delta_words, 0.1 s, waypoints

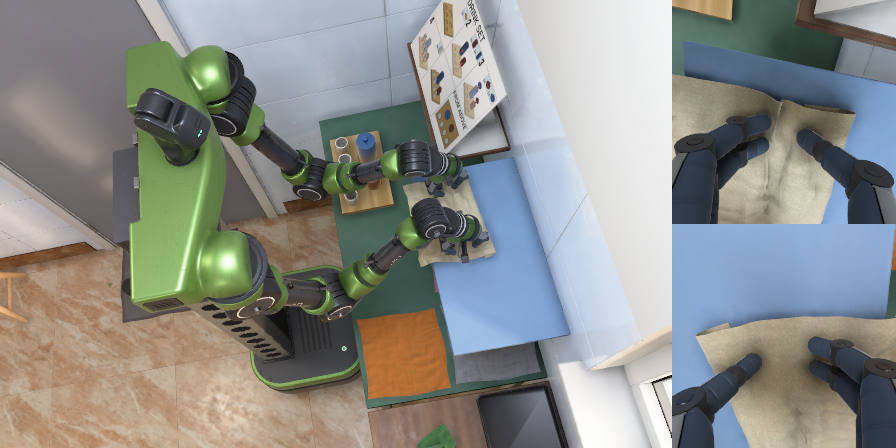R 149 1455 536, 10 99 1, -99 10 -9, 42, tips 0 -29 145, 12 30 147, -12 30 147. L 118 1457 710, 10 99 3, 96 -11 25, 23, tips 0 20 145, 12 -20 146, -12 -20 146. Base. Camera 1825, -12 91 39, 99 13 0

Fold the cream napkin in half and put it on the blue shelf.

R left 7 down 3 near 1 tipaway 1 tipright 12 open 1t500499500i500501500m500499500 L left 8 down 3 near 1 tipaway 3 tipright 11 open 1t500500500i500500500m500499501 B500501500
